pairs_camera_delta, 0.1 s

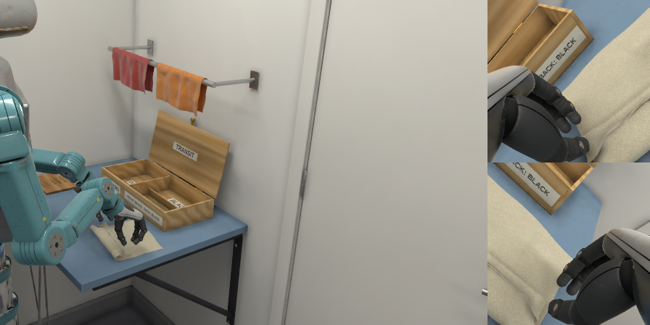R -350 237 1584, -9 93 36, 78 -16 61, 17, tips 15 31 124, 21 63 125, 4 63 125. L -461 183 1735, -9 93 35, -84 12 -53, 17, tips 15 -31 124, 21 -63 126, 4 -63 125. Base. Camera 1675, 9 -93 -36

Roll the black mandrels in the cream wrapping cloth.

R: position x=+0 y=-2 z=-8 rotation rx=+0.9 ry=-0.6 rz=-1.0 grip=+1 thumb thumb_x=+0 thumb_y=-1 thumb_z=+0 index index_x=+0 index_y=+1 index_z=+0 middle middle_x=+0 middle_y=+0 middle_z=+0 | L: position x=-1 y=-9 z=-5 rotation rx=+0.0 ry=+0.0 rz=+0.1 grip=-1 thumb thumb_x=+0 thumb_y=+0 thumb_z=+0 index index_x=+0 index_y=-1 index_z=+0 middle middle_x=+0 middle_y=-1 middle_z=+0 | base forward=+0 left=+0 turn_left=+0.0
